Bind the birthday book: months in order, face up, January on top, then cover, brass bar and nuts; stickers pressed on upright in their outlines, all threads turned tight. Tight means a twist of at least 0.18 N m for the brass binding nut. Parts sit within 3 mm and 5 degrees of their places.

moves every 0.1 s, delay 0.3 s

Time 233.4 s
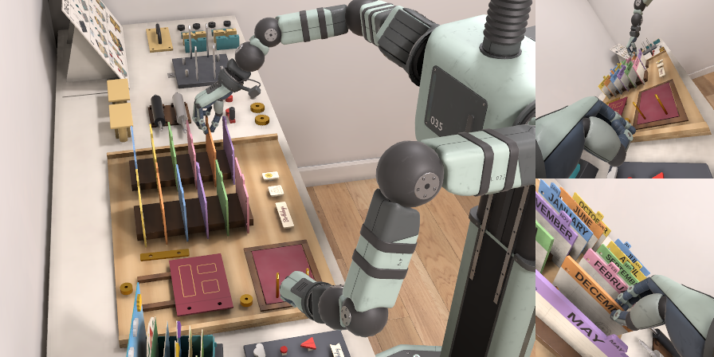C537 R467745621494599488403491478002t513531605i520546606m505546606r492534555e560682642 L519748482504593538569525431000t518463568i514459605m505464563r492466556e553652450

R501497500t502514495i499496497m500495497
R501488500r500500498e500502499
R501476499t502514495i499495497m499495498r500500498
R502464499i498494497r500500498
R502454499i498493498r500500498
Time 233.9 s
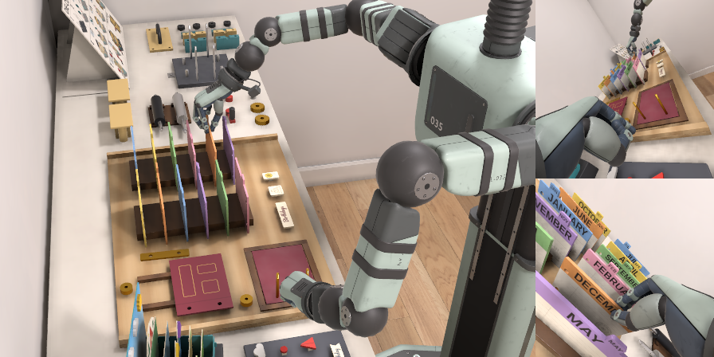C537 R467742621494599488403491478000t513533604i520545605m506545605r492534553e560682642 L519748482504593538569525431000t518463568i514459605m505464563r492466556e553652450

R502448497
R502447493500500499500t501512496r500500498
R504454479501500495500
R506467463503501491500
R508482451504501489500r500501498
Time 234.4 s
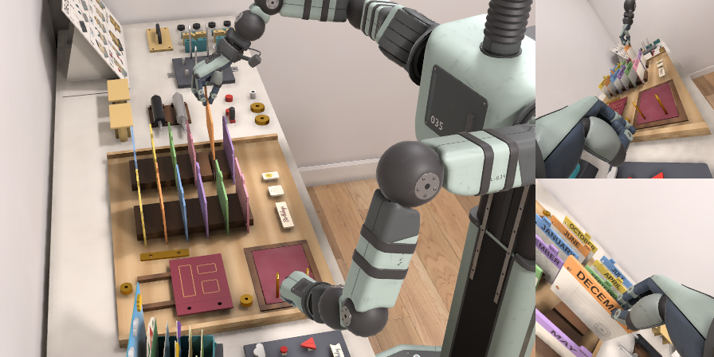C537 R467719620494599488403491478000t513533604i520545606m505545605r492534551e559677643 L520748482504593538569525431000t518463568i514459605m505464563r492466556e553652450

R508493446504501488500
R509498445503501487500
R509499444503501487500
R510500445503501486500r500501499
R511500445503501486500
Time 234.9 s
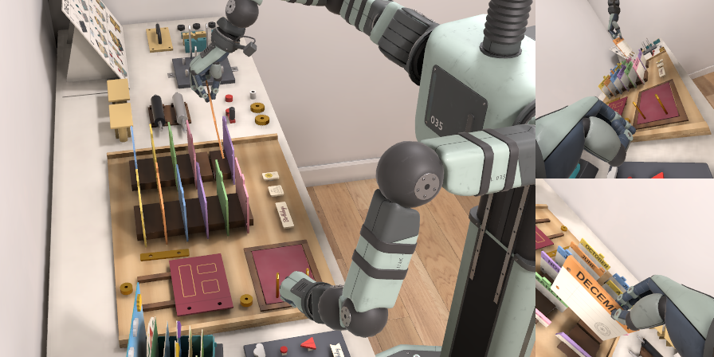C537 R471711595514599494403513480000t513533604i520545606m505545605r492535548e541665639 L519748481504593538569525432000t518463568i514459605m505464563r492466556e553652450

R512502448504501484500e458466461
R514504452504501482500e462464455
R514505458504501482500e469466454
R515507463504501482500e474472453
R515507469504501483500e479478454
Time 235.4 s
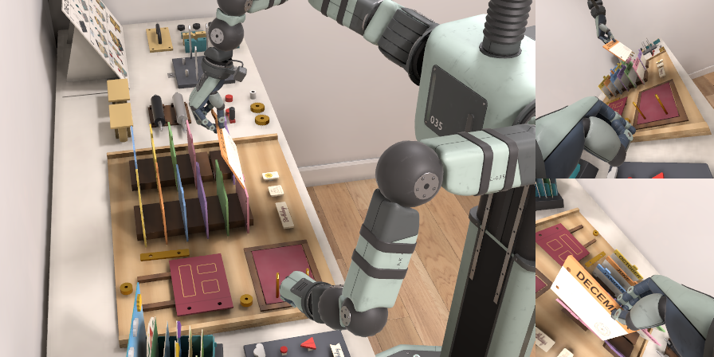C537 R479712565546589502412545484000t513533604i520545606m505544605r492536547e519648620 L519748481504593538569525432000t518463568i514459605m505464563r492466556e553652450

R516508472504501482500e482483454
R516509473504501482500e484488453
R516510474504501482500e486493452
R516511475504501482500e489497452
R516512476504501482500e489505452
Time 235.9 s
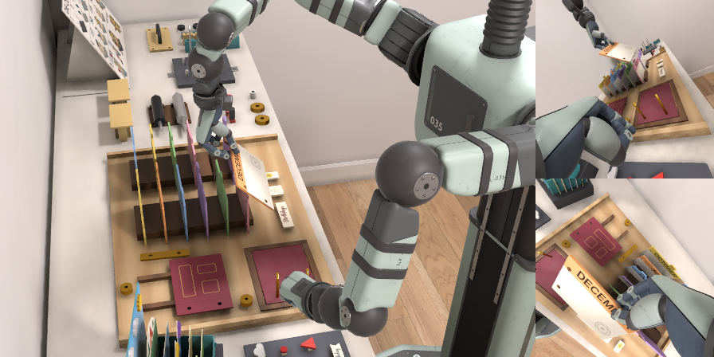C537 R487716550571570507430571490000t513533604i520545606m505544605r492536547e508636596 L519748482504593538569525431000t518463568i514459605m505464563r492466556e553652451

R515515477504501482500
R515519478504502482500
R514524480504502482500
R512528482503501482500
R510534484503501483500
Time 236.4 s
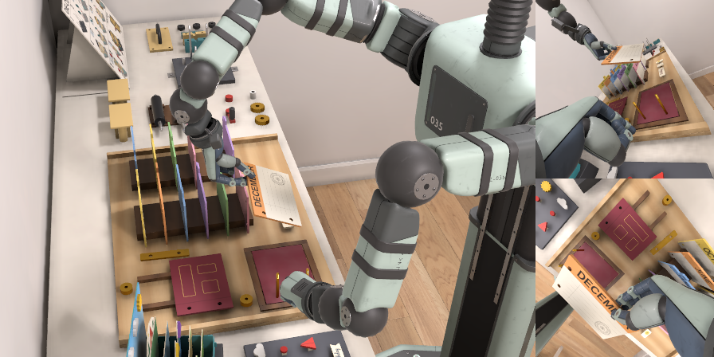C537 R496725536592538510462592499000t513533604i520545606m505544605r492536547e502641570 L519748481504593538569525432000t518463568i514459605m505464563r492466556e553652451

R508537486503501485500
R506534490502501488500
R504528494501501491500
R503516498501500495500
R502504500500500498500
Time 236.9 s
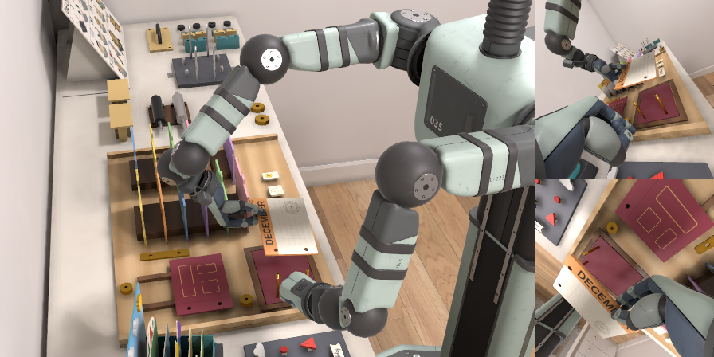C537 R500742529599510510489599505000t513533604i520545606m505544605r492536547e504665545 L519748481504592538569525432000t518463568i514459605m505464563r492466556e553652451

R502499501
hold
R501500500500500501500
R500504498499498501500
R500509497498496501500
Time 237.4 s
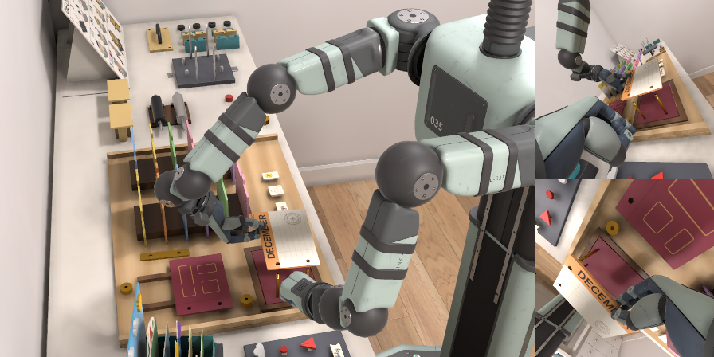C537 R500745528599507510493600505000t513533604i520545606m505544605r492536547e506672542 L520748481504593538569525431000t518463568i514459605m505464563r492466556e553652451

R501510498
R502510499500499501500
R502511500502500501500
R503512501504501501500
R503513500505501502500
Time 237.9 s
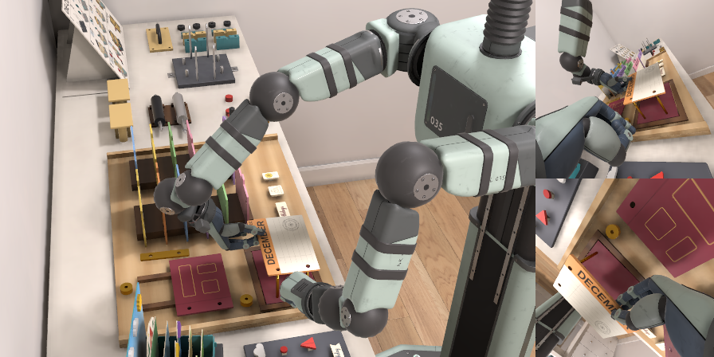C537 R499750527599508514491600504000t513533604i520545606m505544605r492536547e508676541 L519748481504592538569525432000t518463568i514459605m505464563r492466556e553652451

R503514500506501503500
R503509500
R502502501502500501500
R502499501
R502499501500500500500
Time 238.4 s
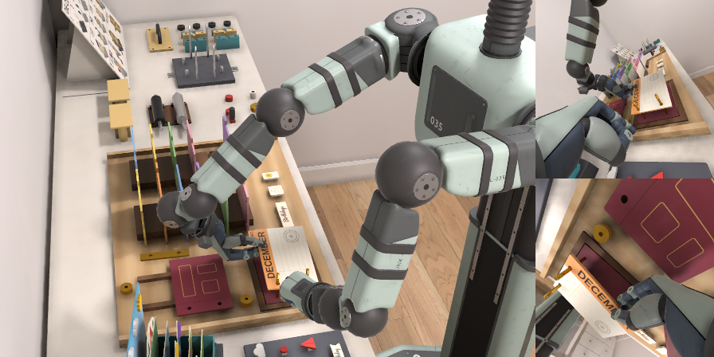C537 R500757527599510513488599512000t513533604i520545606m505544605r492536547e510683539 L519748481504592538569525432000t518463568i514459605m505464563r492466556e553652451

hold
R502498501
hold
hold
hold
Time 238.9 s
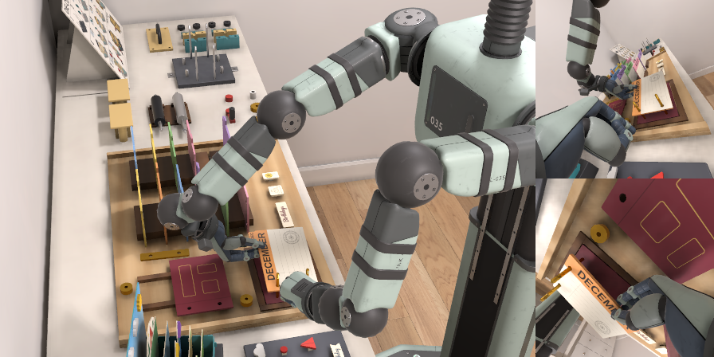C537 R500757527599510513488598513000t513533604i520545606m505544605r492536547e511683539 L519748481504592538569525432000t518463568i514459605m505464563r492466556e553652451

hold
R502499502
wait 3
Rt500506498i499496498m500497499
Rt501500500i500499500m500499500
Rt500499500i500501500m500501500
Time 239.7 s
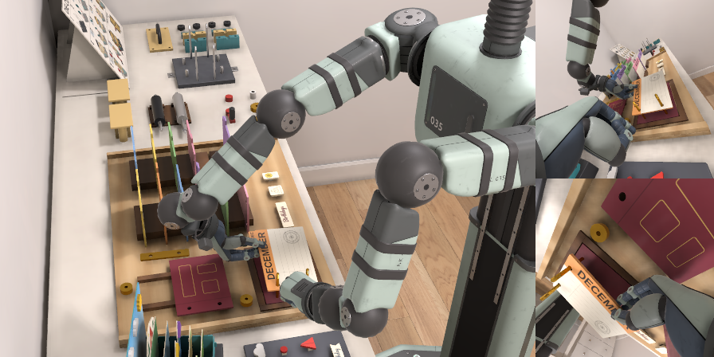C537 R500757527599510513488598513000t513533604i520545606m505544605r492536547e510683539 L519748481504592538569525432000t518463568i514459605m505464563r492466556e553652451

Ri500501500
R503499501t500500499i500501500m500502500
Rt500499500i500502500
Rt500495500i500505500m500506500
Ri500506500r500499504
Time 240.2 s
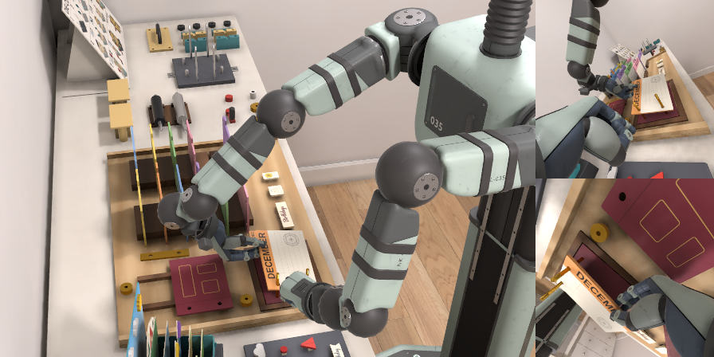C537 R500757527599510514488598513003t513530605i520546606m505546605r492536547e510683539 L519748481504592538569525432000t518463568i514459605m505464563r492466556e553652451

Rt500497500
Ri500502500r500499504
Rr500499504
Ri500500499r500499504
R498499506499500503500
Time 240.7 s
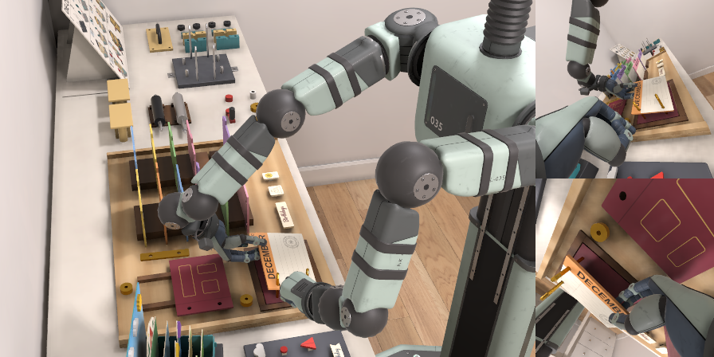C537 R500757527599510513488598513013t513526605i520552606m505552605r492535551e510683539 L519748481504592538569525432000t518463568i514459605m505464563r492466556e553652451

R493498514498500508500e493490507
R488497521498501512500r500500501e489485515
R486497525498501514500
R489490523497500515500t500498500i500502500m500503500
R494475516497499516500e481454550
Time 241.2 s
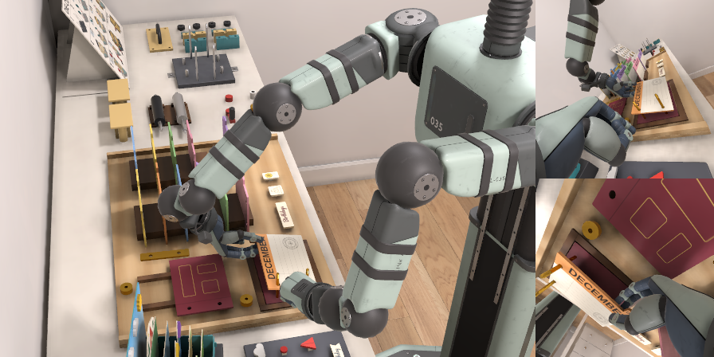C537 R496757532597520512478597511013t513526605i520552605m505552605r492534555e507678543 L520748481504592538569525432000t518463568i514459605m505464563r492466556e553652451

R497460508496498517500i500502500e487445555
R501451502496497517500e496447549
R502453503496498517500
R499461506496498517500
R495471510496498516500
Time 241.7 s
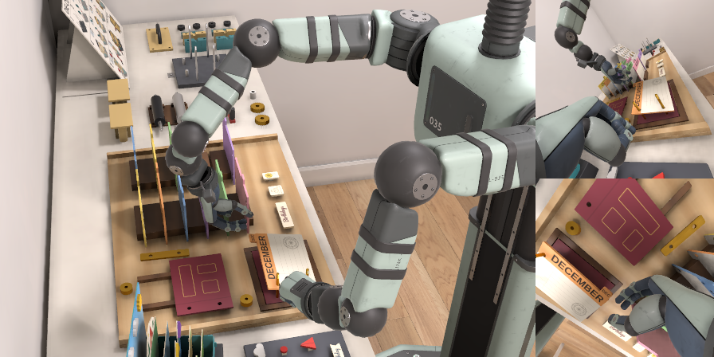C537 R492742539586550512450586503018t513524605i520554605m505555605r492534555e500654569 L519748482504593538569525431000t518463568i514459605m505464563r492466556e553652451

R492480515495498516500
R489487519495498516500
R488492521495498516500
R487495522495498517500
R487496522495498517500
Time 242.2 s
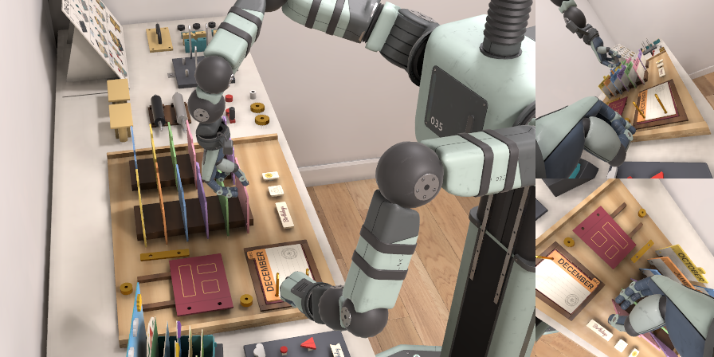C537 R487729546566575508425566494018t513524605i520555605m505555605r492534555e505641591 L519748481504592538569525432000t518463568i514459605m505464563r492466556e553652451

R487497522495498517500
R487497522495498517500
R487497522495498516500
R487497523495498516500
R487497523495498517500
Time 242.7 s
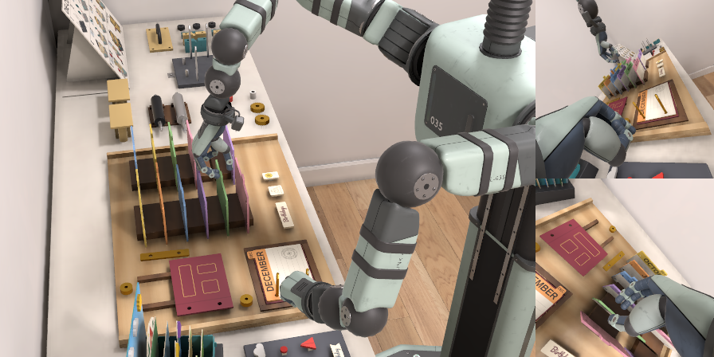C537 R477727558535593501408535485018t513524605i520555605m505555605r492534555e513643612 L519748482504592538569525432000t518463568i514459605m505464563r492466556e553652451

R488499522495498517500
R488504521495498516500
R489511521495498516500
R492517518496499514500
R497521513497499510500
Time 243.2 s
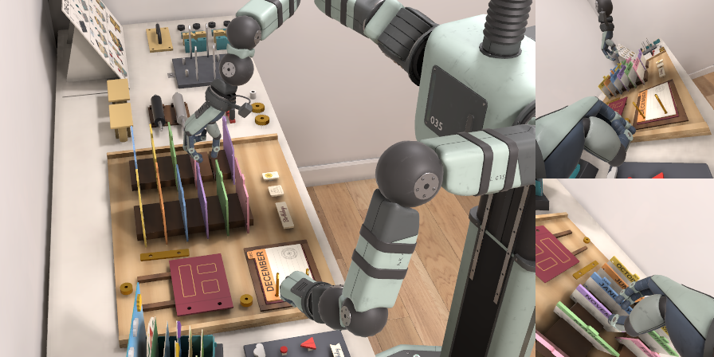C537 R468728570506599491402504479018t513524605i520555605m505555605r492534555e528657631 L520748482504593538569525431000t518463568i514459605m505464563r492466556e553652451

R500517507499499505500
R500508503500500502500
hold
hold
hold
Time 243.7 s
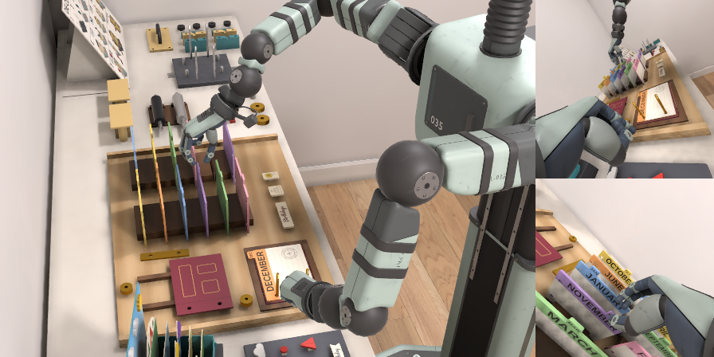C537 R466736575493599488403491478018t513524605i520555605m505555605r492534555e537667637 L519748482504593538569525431000t518463568i514459605m505464563r492466556e553652450

hold
hold
R502498498
hold
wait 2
R501508500
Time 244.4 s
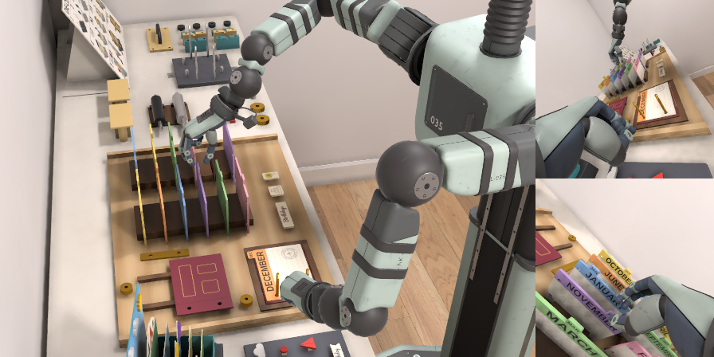C537 R466736575493599488403491479018t513524605i520555605m505555605r492534555e537667637 L519748482504593538569525431000t518463568i514459605m505464563r492466556e553652450

R501518499
R501521499
R501518500
R502511500
hold
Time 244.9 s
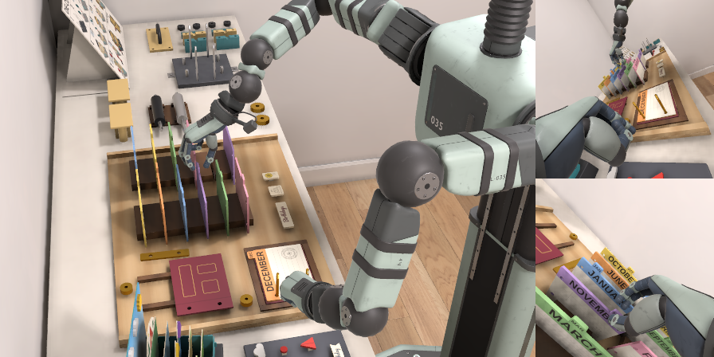C537 R466741575494599488403491479018t513524605i520555605m505555605r492534555e534665635 L519748482504593538569525432000t518463568i514459605m505464563r492466556e553652450

hold
Rt500502500i500499500m500498500
Rt500506500i500496500m500495500
hold
Rt500505500i500496500m500495500
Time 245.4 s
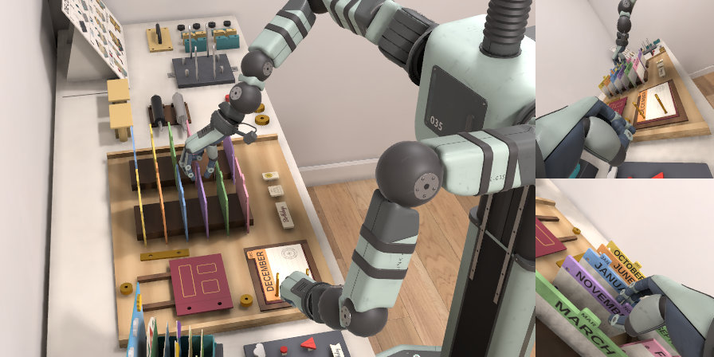C537 R466745575494599488403491479018t513524605i520555605m505555605r492534555e533664634 L519748482504593538569525431000t518463568i514459605m505464563r492466556e553652450

Rt500505500i500495500m500495500
Rt500505500m500495500
Rt500505500i500495500m500495500
Ri500495500
Rt500500499m500500499
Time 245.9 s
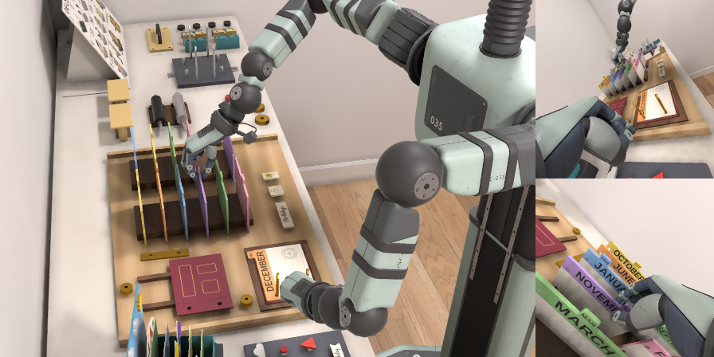C537 R465745575494599488403491479004t513531605i520549605m505548606r492534555e533664634 L519748482504593538569525431000t518463568i514459605m505464563r492466556e553652450

Rt500507498i499498499m500497498
Rt501512496i499497498m500495497r500500498
Rt501516494i498496497m500494497
R501497500t501514495r500500497
R501488500i499494498m499493497
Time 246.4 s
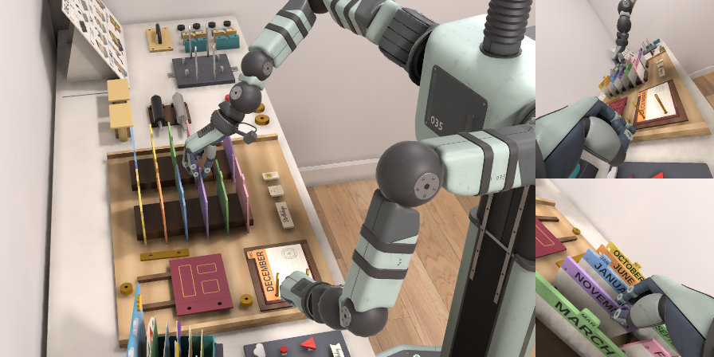C537 R465745575493599488403491479001t513532605i520546606m505546605r492534555e533664634 L519748482504593538569525432000t518463568i514459605m505464563r492466556e553652450

R502476499r500500498
R502464499r500500498
R502456499
R503450498500499499500r500500498
R504449496501500497500
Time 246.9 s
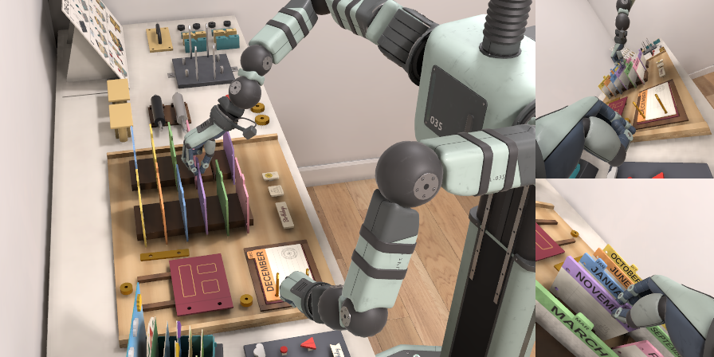C537 R465739575493599488403491479000t513534605i520546605m505546605r492534552e537667637 L519748482504593538569525431000t518463568i514459605m505464563r492466556e553652450

R508460490502500491500r500500498
R512473483504500485500
R513486479505501483500
R514495478505502482500m500494497r500501499
R515502479505502482500e473472470
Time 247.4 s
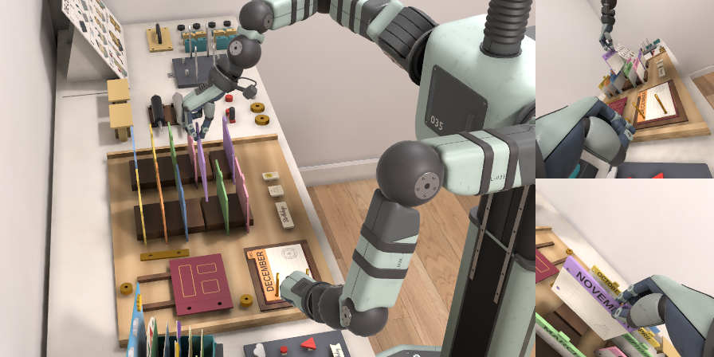C537 R468715572502599489402500478000t513534605i520546605m505546605r492534549e531658633 L520748482504593538569525431000t518463568i514459605m505464563r492466556e553652450

R516504479504501482500e475478468
R515505479504500482500
R514505480504501483500t502513495r500501499
R515506479504501482500
R515506478504501482500
